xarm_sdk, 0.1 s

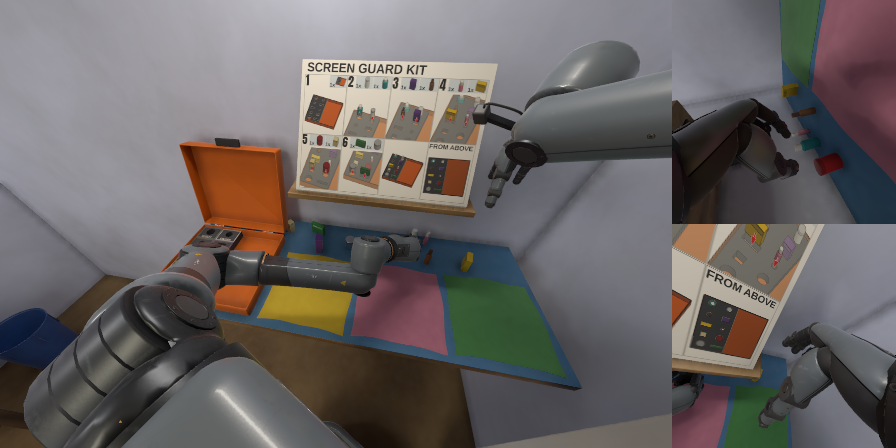R 629 5 377, 0 0 -100, 100 0 0, 96, tips 17 -13 122, 29 106 123, 6 107 125, -18 107 121. L 615 151 119, 75 36 -55, -43 90 0, 21, tips 17 -20 124, 26 -72 125, 6 -44 75, -13 -40 67. Base. Head 35 42. Camera 119 48 629, 61 43 -67, 57 -82 0
right.set_servo_cartesian([628.8, 4.6, 377.2, 179.9, 0.0, 90.0])
right.set_gripper_position(850)
right.move_thumb(16.9, -12.7, 121.9)
right.move_index(29.1, 105.9, 123.5)
right.move_middle(5.6, 107.0, 124.6)
right.move_ring(-18.0, 106.8, 121.1)
left.set_servo_cartesian([615.4, 151.5, 119.0, -179.7, 56.5, -154.1])
left.set_gripper_position(187)
left.move_thumb(16.5, -20.2, 123.8)
left.move_index(25.8, -71.9, 125.1)
left.move_middle(5.6, -43.6, 75.0)
left.move_ring(-13.1, -40.3, 66.7)
base.move(0.0, 0.0, 0.0)
head.move(35.0, 42.0)

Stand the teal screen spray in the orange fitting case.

right.set_servo_cartesian([628.6, 4.6, 377.0, 180.0, 0.0, 90.0])
left.set_servo_cartesian([646.0, 134.3, 112.9, -179.4, 59.8, -157.4])
left.move_thumb(16.6, -20.2, 123.8)
left.move_index(25.8, -72.6, 125.3)
left.move_middle(5.6, -43.6, 75.2)
left.move_ring(-13.1, -40.1, 67.0)
